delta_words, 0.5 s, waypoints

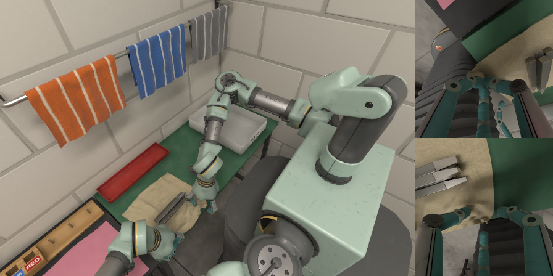R -34 783 414, -9 100 -1, 99 9 11, 54, tips 0 -35 147, 30 17 146, -30 17 147. L -131 776 266, 27 93 26, -77 4 64, 0, tips 0 9 144, 5 -3 142, -5 -3 141. Base. Camera 1625, -2 72 70, 100 3 0

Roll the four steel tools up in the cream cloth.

R down 2 near 1 tipaway 0 open 1t500500500i500501501m500500500 L up 1 open 27t500477483i473515475m526515475 B500500500
